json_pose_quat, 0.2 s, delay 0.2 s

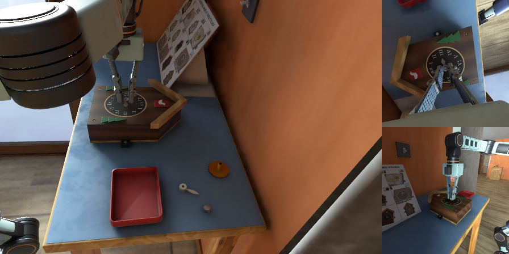R 499 241 99, 0 -1 -100, -98 18 0, 17. Camera 426 -377 540, 32 68 -66, 94 -32 13
{"arm": {"position": [0.499, 0.241, 0.099], "rotation": [0.003, 0.640, -0.768, 0.001], "gripper": 0.017}}

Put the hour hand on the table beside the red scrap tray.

{"arm": {"position": [0.492, 0.227, 0.143], "rotation": [0.001, 0.624, -0.782, 0.002], "gripper": 0.000}}
